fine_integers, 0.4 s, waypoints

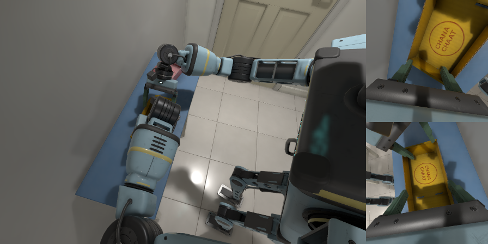R 570 -30 56, -13 58 -80, 97 23 1, 101. L 540 105 41, 35 14 -93, -85 -38 -38, 72. Base. Camera 313 307 635, 20 -48 -85, -87 -48 7
57046,-2968,5641,-16069,-20320,-5400,10071,53986,10475,4097,-23547,15320,-3166,7177,0,0,0

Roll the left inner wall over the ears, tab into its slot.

57064,-2926,4248,-16175,-20406,-5263,10048,54115,9703,5395,-24393,16840,-3997,5283,13,-5,-1
